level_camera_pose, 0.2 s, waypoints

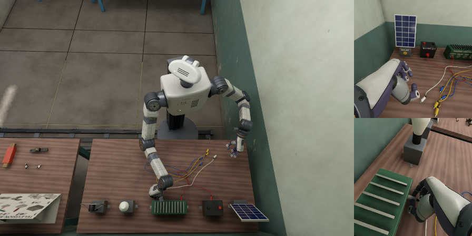R -82 1485 57, 22 89 -40, -96 26 5, 0, tips 17 35 106, 19 56 108, 6 45 63, -11 43 56, -23 42 51. L 405 1339 352, -59 78 -21, -33 0 94, 11, tips 17 -29 106, 18 -65 108, 6 -43 74, -10 -40 66, -22 -39 60. Base. Camera 1518, 3 91 41, 100 -4 0
R479871264522589460404526505000t500500500i500500500m500500500r500500500l500500500 L601835338441578479467500594011t500500500i500500500m500500500r500500500l500500500 B500500500

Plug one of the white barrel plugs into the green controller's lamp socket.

R479871264522589460404526505001t500498500i500502500r501501500 Lt500501500l501500500
